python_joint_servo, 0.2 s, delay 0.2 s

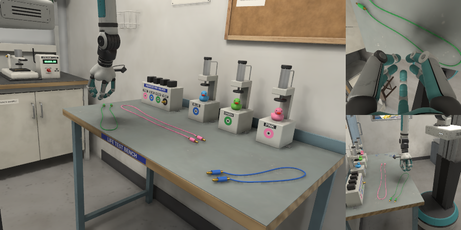R joints 4 50 125 90 23 61, 451 73 125, 9 38 -92, -89 -39 -25, 29, tips 0 -23 147, 21 -7 146, 13 19 147, -13 18 146, -21 -7 146. Torso joints 895. Base. Camera -247 -849 358, 78 57 -27, 60 -79 7
arm.servo_j([0.066, 0.877, 2.188, 1.570, 0.399, 1.069])
arm.gripper.move(0.029)
arm.move_thumb(0.000, -0.023, 0.147)
arm.move_index(0.021, -0.007, 0.146)
arm.move_middle(0.013, 0.019, 0.147)
arm.move_ring(-0.013, 0.018, 0.146)
arm.move_little(-0.021, -0.007, 0.146)
torso.move(0.895)
base.move(0.000, 0.000, 0.000)

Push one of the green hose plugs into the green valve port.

arm.servo_j([-0.054, 0.959, 2.063, 1.823, 0.439, 0.757])
arm.gripper.move(0.030)
arm.move_index(0.022, -0.007, 0.146)
arm.move_middle(0.013, 0.018, 0.147)
arm.move_ring(-0.013, 0.019, 0.146)
arm.move_little(-0.022, -0.007, 0.146)
